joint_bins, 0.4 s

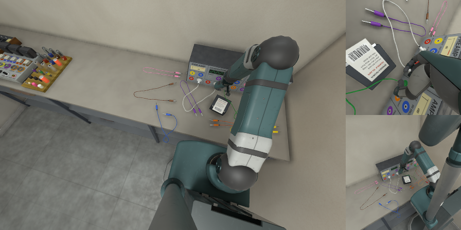R joints -1 49 103 6 -79, 608 -18 1008, 21 -59 -78, 34 79 -50, 15, tips 17 26 106, 17 68 108, 7 44 74. Torso joints 850. Base. Camera -2 189 1778, 40 11 -91, 26 -96 0

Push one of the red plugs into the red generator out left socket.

146 121 156 98 168 39 128 128 128 128 128 128 128 128 128 128 128 128 128
